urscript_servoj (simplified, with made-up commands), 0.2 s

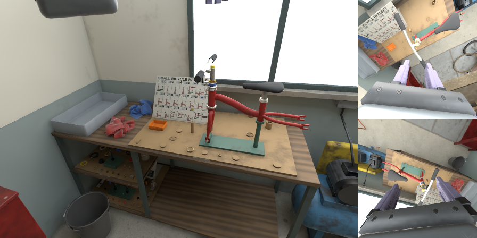R joints 136 34 -123 112 -72 33 93, 448 -192 715, 0 0 -100, -94 35 0, 94. L joints 126 3 -116 85 -70 38 -9, 498 -1 709, -1 0 -100, 2 -100 0, 41. Torso joints 723. Base. Camera -79 -694 698, 42 75 -50, 85 -52 -6
right: servoj([2.3759, 0.5959, -2.1463, 1.9623, -1.2505, 0.5684, 1.6214])
right: rq_move(0)
left: servoj([2.2010, 0.0583, -2.0201, 1.4802, -1.2295, 0.6675, -0.1627])
left: rq_move(143)
set_torso([0.723])
set_base([0.000, 0.000, 0.0000])

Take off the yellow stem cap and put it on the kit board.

left: servoj([2.1731, 0.0594, -2.0333, 1.4667, -1.2133, 0.6387, -0.0233])
set_base([0.000, 0.000, -0.0002])
